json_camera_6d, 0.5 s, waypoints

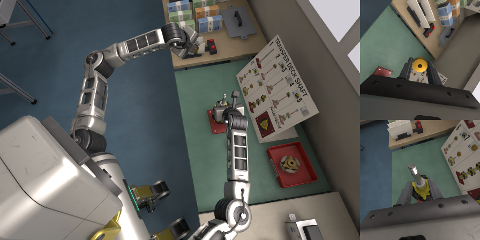R 191 -68 893, -3 -38 92, 99 -13 -2, 40. L 62 -314 881, 43 -10 90, 57 -74 -35, 35. Base. Camera 958, -8 -44 -89
{"right": {"position": [0.191, -0.068, 0.893], "rotation": [-0.130, -0.914, -0.384, 0.991, -0.132, -0.022], "gripper": 0.040}, "left": {"position": [0.062, -0.314, 0.881], "rotation": [-0.697, -0.665, 0.267, 0.571, -0.741, -0.355], "gripper": 0.035}, "base": [0.000, 0.000, 0.000]}

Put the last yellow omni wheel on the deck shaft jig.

{"right": {"position": [0.212, 0.003, 0.861], "rotation": [-0.015, -0.920, -0.391, 0.995, 0.026, -0.101], "gripper": 0.043}, "left": {"position": [0.062, -0.314, 0.880], "rotation": [-0.697, -0.665, 0.266, 0.571, -0.740, -0.355], "gripper": 0.025}, "base": [0.000, 0.000, 0.000]}
